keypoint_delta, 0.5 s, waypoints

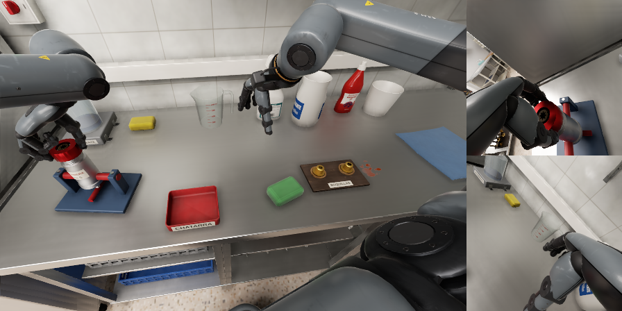R 58 286 416, 1 100 0, -44 0 90, 96, tips 17 -13 122, 29 106 123, 6 107 125, -18 107 121. L -404 320 333, 0 100 -1, 90 0 43, 50, tips 17 -13 124, 27 -80 124, 6 -79 125, -13 -42 57. Base. Head -24 46. Camera 511, 0 72 70, 100 0 0

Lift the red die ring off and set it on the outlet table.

R500499500501501500500501500t500500500 L501496501478501503518499495t503472495i499514498m500514497r500501500 B500500500 E501500
